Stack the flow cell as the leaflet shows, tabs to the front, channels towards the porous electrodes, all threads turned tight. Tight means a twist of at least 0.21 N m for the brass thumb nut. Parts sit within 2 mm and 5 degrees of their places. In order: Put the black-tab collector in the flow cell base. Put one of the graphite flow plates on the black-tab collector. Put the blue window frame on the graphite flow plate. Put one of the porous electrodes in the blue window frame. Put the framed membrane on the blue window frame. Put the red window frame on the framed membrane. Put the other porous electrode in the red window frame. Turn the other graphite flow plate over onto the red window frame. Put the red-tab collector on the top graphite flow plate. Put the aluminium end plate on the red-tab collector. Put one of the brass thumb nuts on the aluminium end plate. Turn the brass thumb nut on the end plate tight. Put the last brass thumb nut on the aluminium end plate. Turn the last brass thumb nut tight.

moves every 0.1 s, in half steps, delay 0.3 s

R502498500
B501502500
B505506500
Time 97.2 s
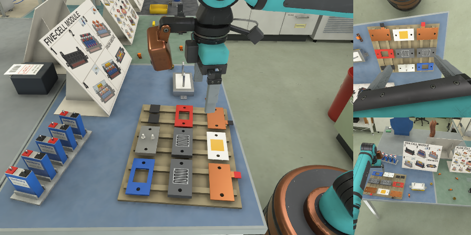C540 R519577363500600500514500401110

B510512500
B515518500
B520524500
B525530500
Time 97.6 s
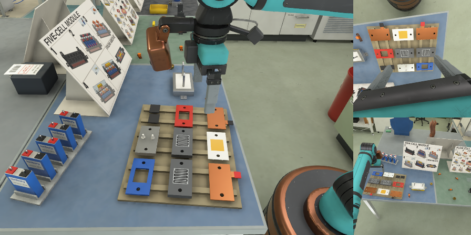C540 R518577362500600500514500401110

B530535500
B534540500
B538545501
B541549501
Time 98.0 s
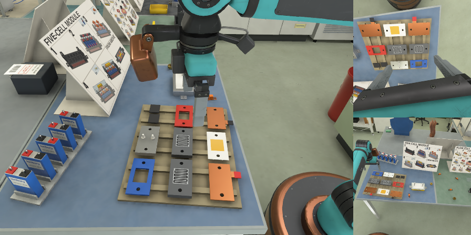C540 R511577351500600500514500401110

B544553501
B546555500
B548557500
B549559500
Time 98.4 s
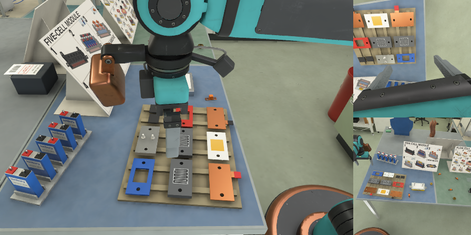C540 R498577330500600500514500401110

B550560501
B551561501
B550560500
B549559500
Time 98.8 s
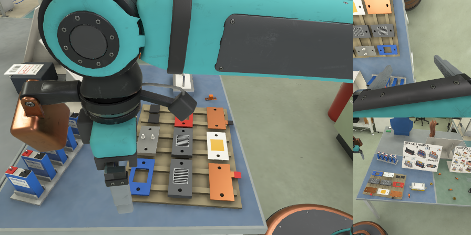C540 R481577301500600500514500401110

B548557500
B546554501
B543551501
B540548501
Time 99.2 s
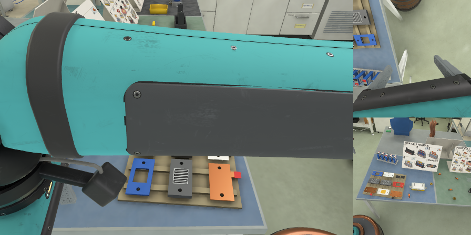C540 R467577278500600500514500401110

B537544500
B533539500
B528534500
B523528500
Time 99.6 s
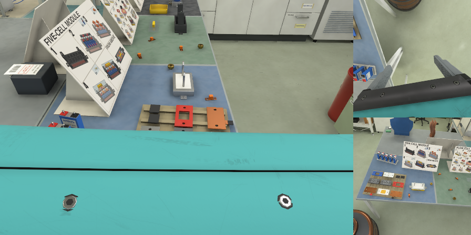C540 R451577253500600500514500401110

B519523500
B514516500
B509510500
hold
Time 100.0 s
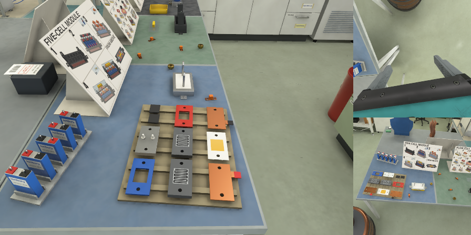C540 R443577240500600500514500401110

hold
hold
hold
hold
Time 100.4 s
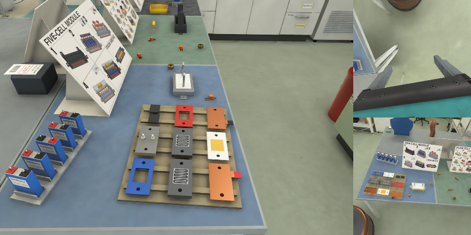C540 R441577237500600500514500401110

hold
R504498503500500500497
R511500516500506502500
R524504535499512506500
R539506562500520510495
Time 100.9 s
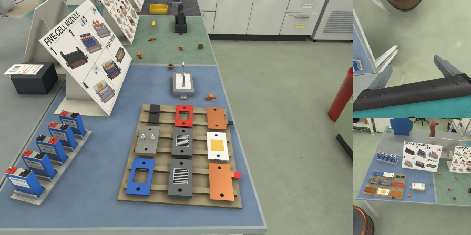C540 R441577237500600500514500401110

R551510585499526514488
R560512601501532515500
R565514610501534516494
R568514613503536517500
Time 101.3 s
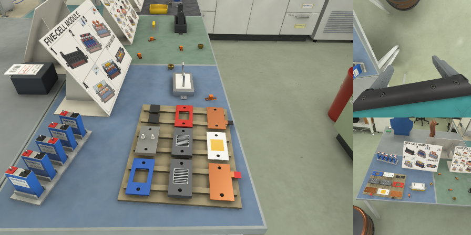C540 R445578244497600500506500400095

R568516615503536517494
R570516615505536515500
R567516617505536515496
R569516617507536516500
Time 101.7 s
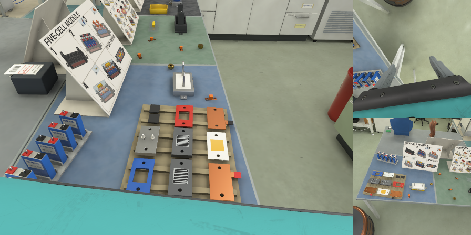C540 R456581263487599501486499401083

R569516617507538516500
R569518617509538516500
R569518617510536514497
R569520619512536514500
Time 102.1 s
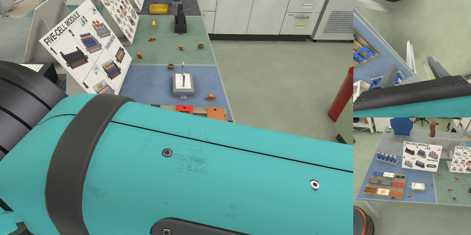C540 R467585284479597507464499407079

R569520619512536512500
R571522617512538512500
R571522617514536511500
R571522617514536511500
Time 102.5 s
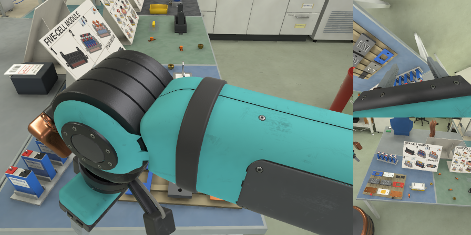C540 R479588304473595517444499417076

R571522619514536511500
R573522620514538511500
R573524620515538509500
R573524618517536507500
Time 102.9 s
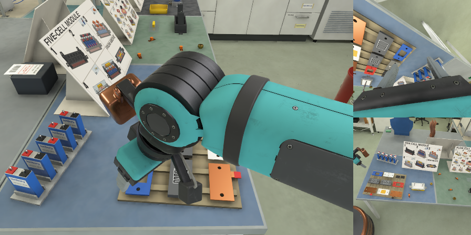C540 R491592325471591530428499431076

R573524618517536507500
R573526618517536507500
R573526618517536505500
R573528618518536503500
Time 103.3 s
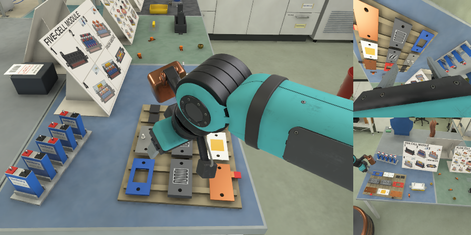C540 R503597346473586543414499448076

R575528618518536503500
R575528618518538503500
R576528616518538503500
R576528616518536501500
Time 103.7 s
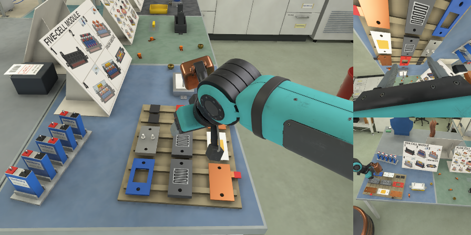C540 R516602366481581555405500468076

R574530614518536499500
R568532605516532499500
R556536590515526499500
R538536566510518500500
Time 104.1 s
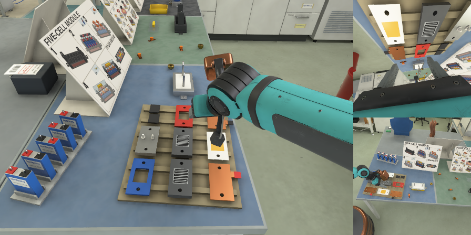C540 R528607387492575566401499489076

R522534543
R508522522502504498500
hold
hold
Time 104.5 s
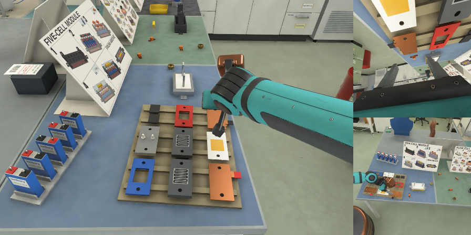C540 R537614402503570571400499504076

hold
hold
hold
R502496498
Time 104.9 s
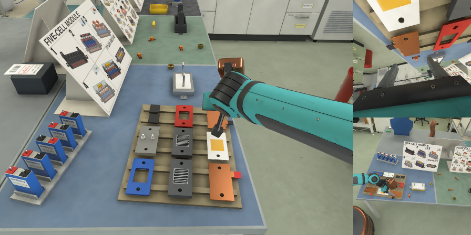C540 R538616404504569572400500505076

R504494499
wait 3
R502510502
R500524508
R502536511
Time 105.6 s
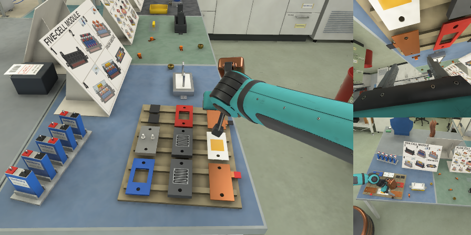C540 R538616404504569572400500505076

R502536511
R503532507
R502530502
R502528500
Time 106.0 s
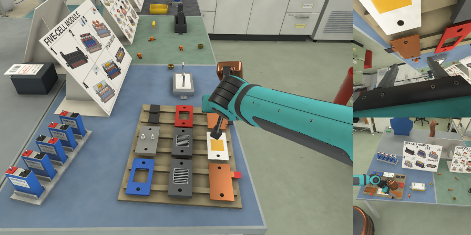C540 R538621406504570572400500505076

R502524498
R502514498
hold
hold
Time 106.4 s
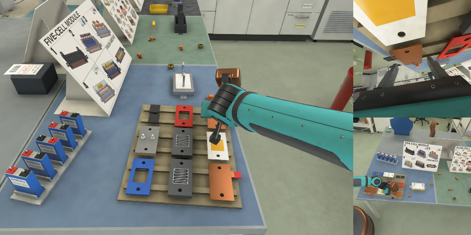C540 R538627406504569572400500505076

hold
R502498498500500500470
hold
hold
hold
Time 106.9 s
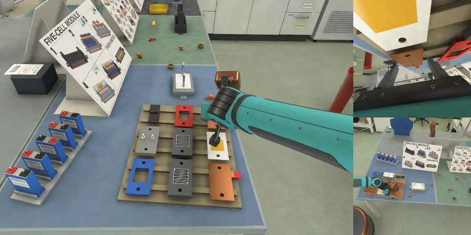C540 R538628406504569572400500505076

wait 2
R502480500
R500460502
R496436511
R489424524
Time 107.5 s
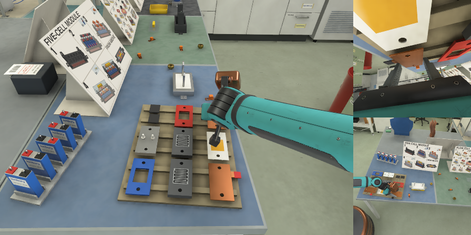C540 R538628406504569572400500505057

R477420548502498500500
R466420569
R460422584502496500500
R456428591500496500500
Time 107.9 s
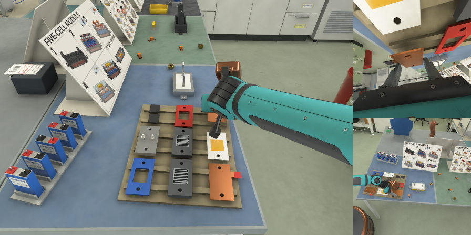C540 R536618409504570572400500505057

R453436597500494500500
R450448600
R450462604502496500500
R449476606502496500500
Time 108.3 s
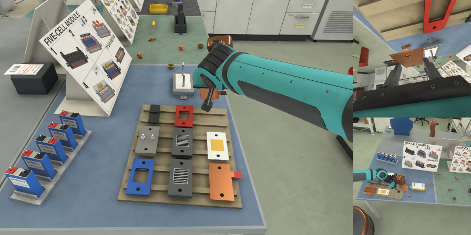C540 R530606421503570572400500503057

R449494606502494500500
R450508602
R457520587502496500500
R467528567
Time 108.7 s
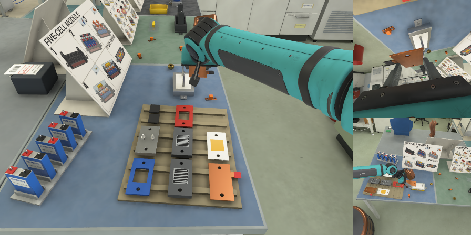C540 R519599442501570571400501500057

R482532539502498502500
R492532519
R499520504
hold
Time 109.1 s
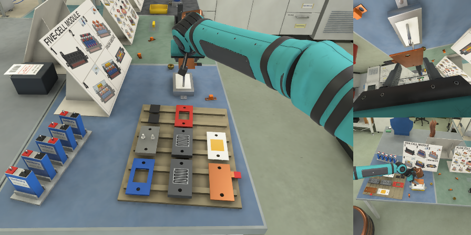C540 R512604457499570571400501498057

hold
hold
hold
R502498498500498500500
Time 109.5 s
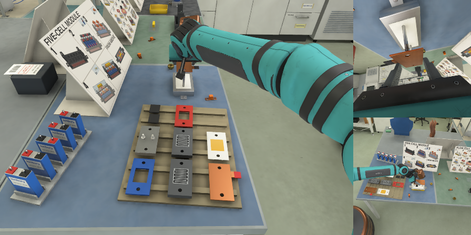C540 R511608459498570572400500498057

R500500498
R500504498
R500506498
R502508498
R502510498
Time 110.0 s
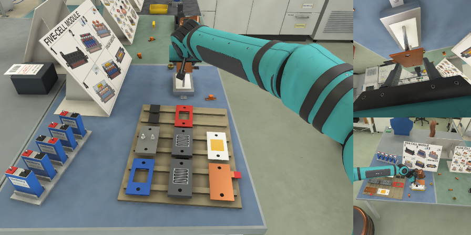C540 R511608459498570572400500497057

R502510498
R502510498
R502508498
R502508498
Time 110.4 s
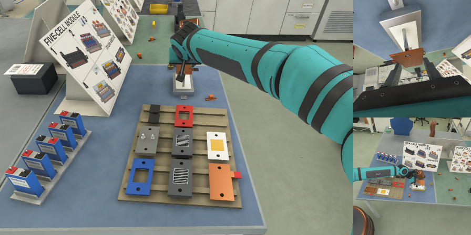C540 R511611459498570572400500497057

R502508498
R502510498
R502510498
R502510498
